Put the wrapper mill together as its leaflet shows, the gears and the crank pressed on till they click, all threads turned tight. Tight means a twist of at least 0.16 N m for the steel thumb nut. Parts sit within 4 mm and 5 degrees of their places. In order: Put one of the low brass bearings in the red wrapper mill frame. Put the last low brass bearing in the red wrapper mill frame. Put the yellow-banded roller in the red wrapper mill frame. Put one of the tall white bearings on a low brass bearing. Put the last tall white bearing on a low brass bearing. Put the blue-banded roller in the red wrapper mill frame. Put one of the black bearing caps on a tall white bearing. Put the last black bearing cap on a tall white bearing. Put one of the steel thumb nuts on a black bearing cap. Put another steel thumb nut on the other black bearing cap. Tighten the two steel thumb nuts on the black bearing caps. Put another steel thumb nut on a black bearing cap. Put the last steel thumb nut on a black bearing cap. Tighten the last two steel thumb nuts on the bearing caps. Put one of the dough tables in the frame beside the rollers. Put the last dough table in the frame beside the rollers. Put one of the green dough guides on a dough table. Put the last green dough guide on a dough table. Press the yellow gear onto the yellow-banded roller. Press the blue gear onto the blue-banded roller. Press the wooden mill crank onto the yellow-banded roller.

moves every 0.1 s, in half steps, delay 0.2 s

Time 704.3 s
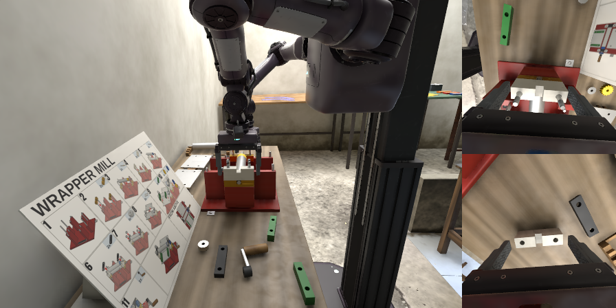C520 R519606518501600500422500563105e562496562 L507583422500600501400500508105e503477357

R502508499
R502502499
hold
R500498498502500500474
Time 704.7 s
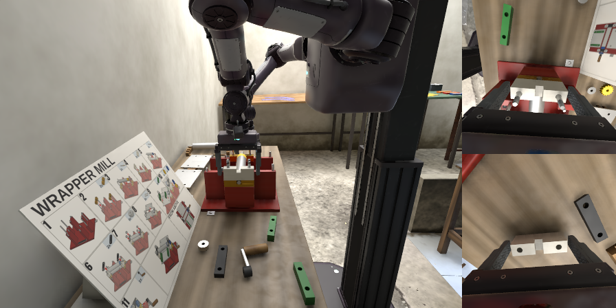C520 R519610518500600500422500563105e561497561 L507583422500600501400500508105e503477357

hold
hold
hold
hold
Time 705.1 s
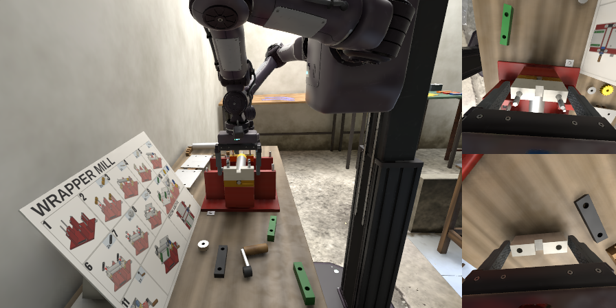C520 R519610518500600501422500563100e560497561 L507583422500600501400500508105e503477357

hold
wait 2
R502478499 L503478497
R501456494 L503454497
R498438477500492502500 L502438499
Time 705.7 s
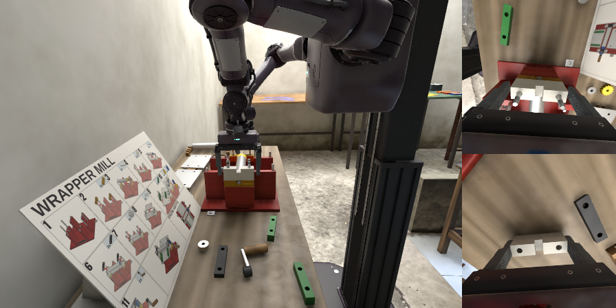C520 R519609518500600501422500563092e561496562 L507583422500600501400500508105e503476357

R494428457500484500500 L500434498
R491422440500476500500 L498452491500504500500
R488416427500470500500 L496476484500512498500
R487414420500468498500 L493496471499526498500e511486482
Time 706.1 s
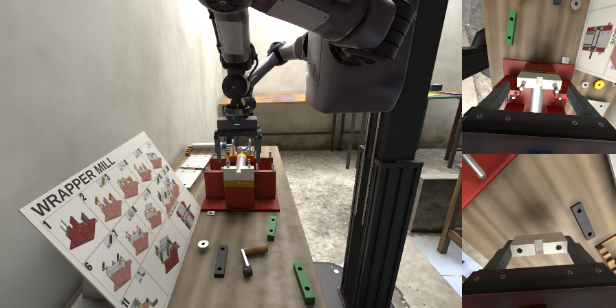C520 R517593510499600500416499554092e560493561 L507569422500600501400500509105e506470353

R488414418499468498500e428460465 L487506455500540500500
R488414418498470500500e430432457 L482512435500556502500
R490416419500470500500e434412450 L477518420500572502500
R491426423500470500500e443412440 L472522406500584500500
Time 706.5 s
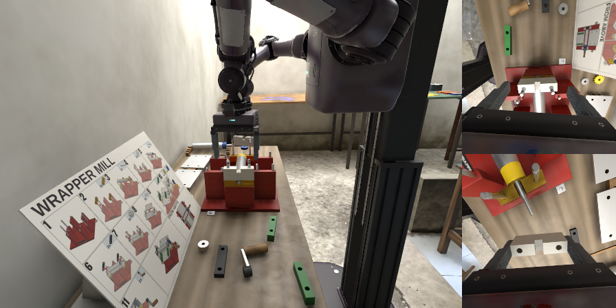C520 R514577494500600499406500535092e546483555 L504569414501600500405501532105e510467346

R489442429500472500500e455426443 L470522399500592500500
R492464444498478500500e466456454 L468522399500594502500
R495486462498484500500 L469520403500592502500
R497508479 L473518419500580502500e538528450
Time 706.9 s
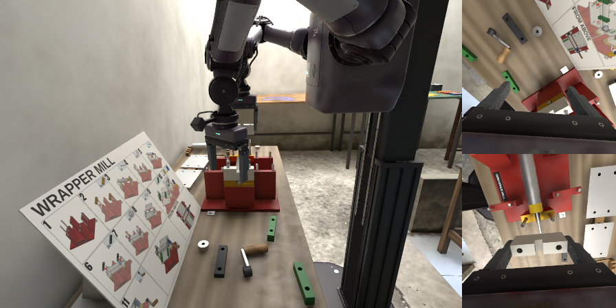C520 R512562478500600500401500514092e535467543 L498574393501600500445500583105e520468331

R500522494500496500500 L478516432500566502500e533548453
R502518500 L486510451498548500500e524542465
R502506500500500502500 L491506469498530500500e513530481
L497502487500516502500
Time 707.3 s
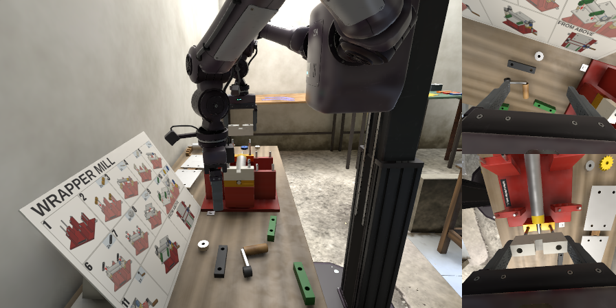C520 R511565474500600500400500508092e532468540 L491579375500600500501500600105e528476320

hold
hold
L502498500
hold
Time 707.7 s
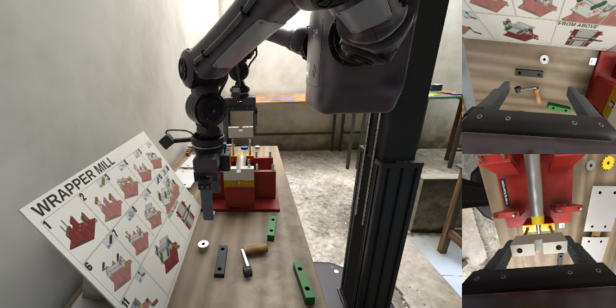C520 R511565474500600499400500508092e532468540 L491579373500600500508500600105e529478319

hold
hold
R503500503 L503498503
hold
L501498502
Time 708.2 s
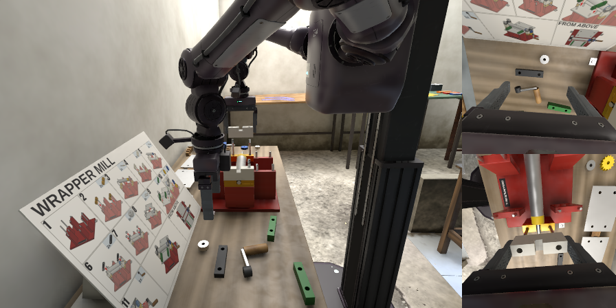C520 R511565474500600499400500508092e532468540 L491579373500600500508500600105e529478319

hold
hold
R502500500
R502506500
R502510500
